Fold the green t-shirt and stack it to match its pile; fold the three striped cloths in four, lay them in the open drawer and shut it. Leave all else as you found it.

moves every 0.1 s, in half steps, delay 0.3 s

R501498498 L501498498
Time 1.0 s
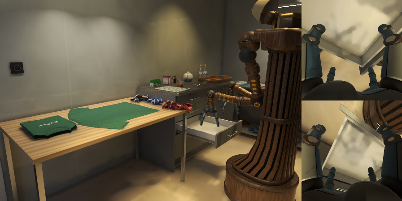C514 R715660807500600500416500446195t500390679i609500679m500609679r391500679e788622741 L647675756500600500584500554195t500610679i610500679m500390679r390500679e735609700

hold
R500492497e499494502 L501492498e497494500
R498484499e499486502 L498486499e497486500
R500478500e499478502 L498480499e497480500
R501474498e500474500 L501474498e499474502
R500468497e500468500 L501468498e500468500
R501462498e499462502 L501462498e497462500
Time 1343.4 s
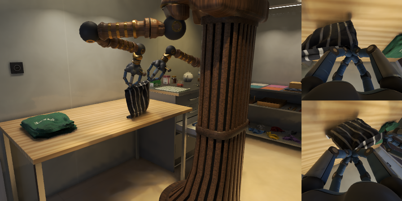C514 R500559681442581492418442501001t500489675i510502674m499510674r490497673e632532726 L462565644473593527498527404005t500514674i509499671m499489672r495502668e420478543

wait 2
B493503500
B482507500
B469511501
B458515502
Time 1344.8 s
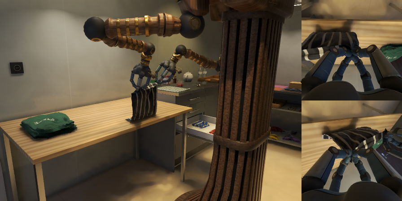C514 R516558644442581492419442501001t500489675i510502674m499510674r490497673e648533690 L479565606473592527498527404005t500514674i509499671m499489672r495502668e438478506

B483506501
hold
hold
hold
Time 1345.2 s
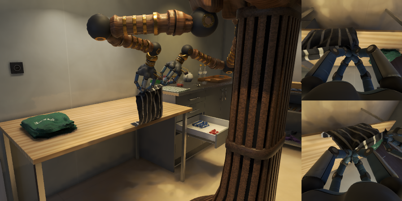C514 R524558627442581492419442501001t500489675i510502674m499510674r490497673e656533673 L487565588473592527499528404005t500514674i509499671m499489672r495502668e446478488

hold
hold
hold
hold
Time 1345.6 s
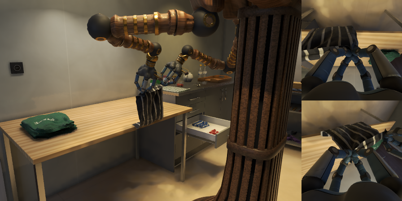C514 R524559627442581492418442501001t500489675i510502674m499510674r490497673e656533672 L487565589473593526499527404005t500514674i509499671m499489672r495502668e447478487

hold
hold
hold
hold
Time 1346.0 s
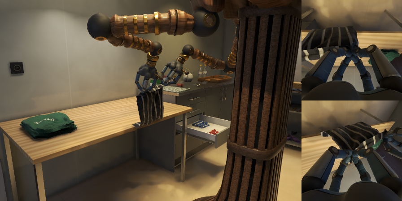C514 R525558626442581492419442501001t500489675i510502674m499510674r490497673e656533672 L488564587473592527499527404005t500514674i509499671m499489672r495502668e447478486

hold
hold
hold
hold
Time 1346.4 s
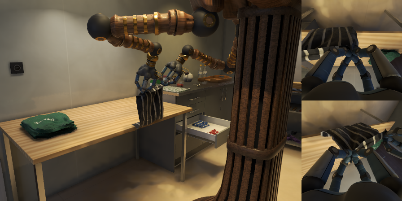C514 R524559626442581492419442501001t500489675i510502674m499510674r490497673e656533672 L487565588473593527499527404005t500514674i509499671m499489672r495502668e447478486

hold
hold
hold
hold
